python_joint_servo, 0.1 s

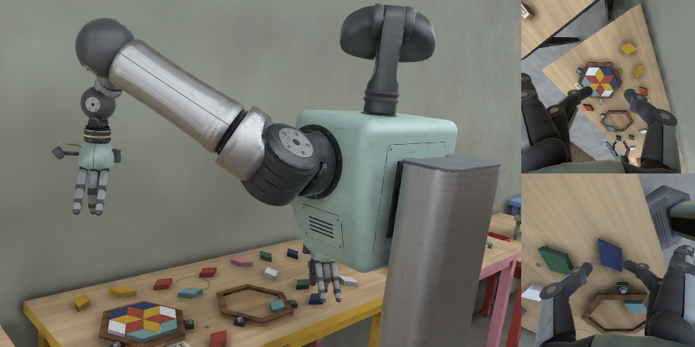R joints 92 55 -122 128 -64 -18 4, 361 -261 48, 1 0 -100, -90 44 -1, 47, tips 0 -33 145, 23 96 134, 0 31 147, -23 96 134. L joints 128 38 -132 88 -74 30 -80, 582 319 303, 0 0 -100, 83 -55 0, 47, tips 0 34 145, 23 -103 129, 0 -31 147, -23 -103 129. Torso joints 839. Base. Camera -505 818 646, 72 -67 -20, -67 -74 10
right.servo_j([1.598, 0.967, -2.137, 2.228, -1.113, -0.318, 0.068])
right.gripper.move(0.047)
right.move_thumb(0.000, -0.033, 0.145)
right.move_index(0.023, 0.096, 0.134)
right.move_middle(0.000, 0.031, 0.147)
right.move_ring(-0.023, 0.096, 0.134)
left.servo_j([2.234, 0.657, -2.308, 1.537, -1.297, 0.520, -1.395])
left.gripper.move(0.047)
left.move_thumb(0.000, 0.034, 0.145)
left.move_index(0.023, -0.103, 0.129)
left.move_middle(0.000, -0.031, 0.147)
left.move_ring(-0.023, -0.103, 0.129)
torso.move(0.839)
base.move(0.000, 0.000, 0.000)

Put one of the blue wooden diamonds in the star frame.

right.servo_j([1.590, 0.965, -2.139, 2.225, -1.108, -0.325, 0.065])
right.move_index(0.023, 0.101, 0.130)
right.move_ring(-0.023, 0.101, 0.130)
left.servo_j([2.234, 0.656, -2.308, 1.535, -1.297, 0.521, -1.396])
left.move_thumb(0.000, 0.033, 0.145)
